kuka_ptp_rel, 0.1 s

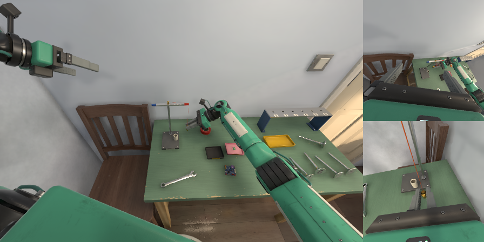R joints 57 -6 -49 41 -89 77 -82, 670 166 81, -27 77 -58, 94 33 0, 15. L joints 3 70 46 129 -91 90 35, 444 455 463, 76 -23 -61, -6 -96 28, 110. Torso joints 647. Camera 133 29 661, 68 22 -70, 31 -95 0

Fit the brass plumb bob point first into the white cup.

R: PTP_REL {A1 -0.31, A2 1.23, A3 0.11, A4 1.82, A5 -0.01, A6 -0.13, A7 0.69}
R: GRIP(0.0)
